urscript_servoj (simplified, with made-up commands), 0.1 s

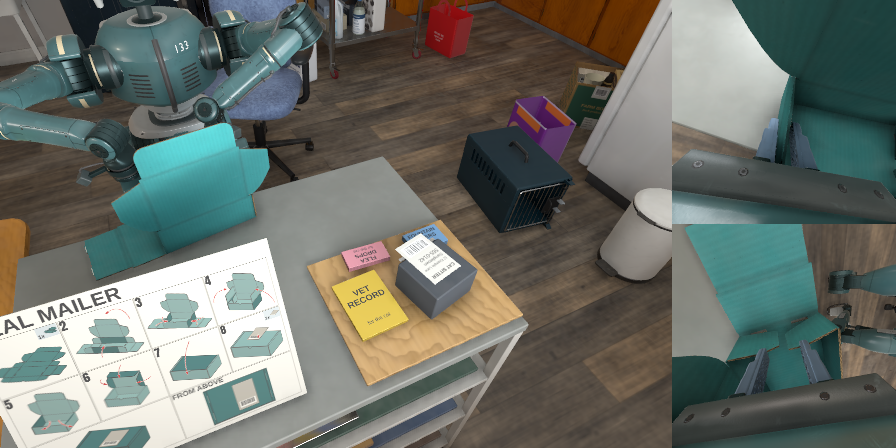R joints 105 33 -102 90 -70 83 -40, 483 -121 79, -7 11 -99, -99 -9 6, 44. L joints 117 22 -124 123 -121 71 -63, 467 88 46, 64 8 -76, 13 -99 1, 17. Torso joints 257. Base. Camera 1296 -28 757, -63 29 -72, 41 91 0
right: servoj([1.8392, 0.5702, -1.7886, 1.5675, -1.2228, 1.4536, -0.7002])
right: rq_move(154)
left: servoj([2.0491, 0.3761, -2.1555, 2.1406, -2.1121, 1.2363, -1.0969])
left: rq_move(215)
set_torso([0.257])
set_base([0.000, 0.000, 0.0000])

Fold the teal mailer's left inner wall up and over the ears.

right: servoj([1.8123, 0.5600, -1.8018, 1.5475, -1.2145, 1.4570, -0.7154])
right: rq_move(153)
left: servoj([2.0385, 0.3847, -2.1655, 2.1332, -2.1213, 1.2187, -1.1075])
left: rq_move(234)
set_torso([0.256])
set_base([0.000, 0.000, 0.0003])
